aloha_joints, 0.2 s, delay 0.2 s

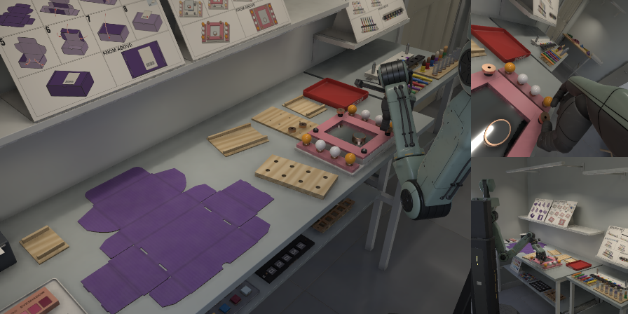R joints 75 9 125 -27 -104 32, 130 -483 876, -1 -2 -100, -51 -86 2, 21, tips 23 28 128, 22 85 130, 8 52 89, -13 49 79. Torso joints 572. Base. Camera 459 813 1623, 11 -82 -57, -99 -12 -2
[1.307, 0.165, 2.180, -0.474, -1.812, 0.557, 0.18, 0.023, 0.028, 0.128, 0.022, 0.085, 0.130, 0.008, 0.052, 0.089, -0.013, 0.049, 0.079, 0.572, 0.000, 0.000, 0.000]

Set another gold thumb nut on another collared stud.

[1.307, 0.166, 2.183, -0.474, -1.816, 0.554, 0.18, 0.023, 0.028, 0.128, 0.022, 0.085, 0.130, 0.008, 0.052, 0.089, -0.013, 0.049, 0.079, 0.614, 0.000, 0.000, 0.000]
